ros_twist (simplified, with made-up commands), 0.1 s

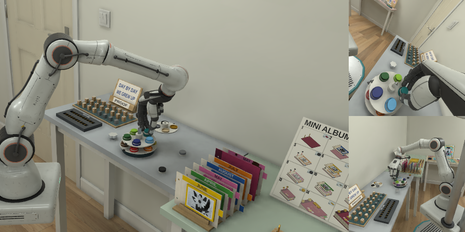R 534 206 885, 0 0 -100, -43 90 -1, 20, tips 22 47 177, 34 88 178, 8 88 178, -14 61 80, -31 59 72. Base. Camera 333 -1245 1595, 19 90 -40, 98 -17 8

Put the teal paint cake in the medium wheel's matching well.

twist: {linear: {x: 0.004, y: 0.004, z: -0.019}, angular: {x: 0.00, y: 0.00, z: 0.00}}
gripper: {position: 0.005}
thumb: {thumb_x: 0.000, thumb_y: 0.000, thumb_z: 0.000}
index: {index_x: 0.000, index_y: 0.000, index_z: 0.000}
middle: {middle_x: 0.000, middle_y: 0.000, middle_z: 0.000}
ring: {ring_x: 0.000, ring_y: 0.000, ring_z: 0.000}
little: {little_x: 0.000, little_y: 0.000, little_z: 0.000}
cmd_vel: {linear: {x: 0.000, y: 0.000}, angular: {z: 0.00}}
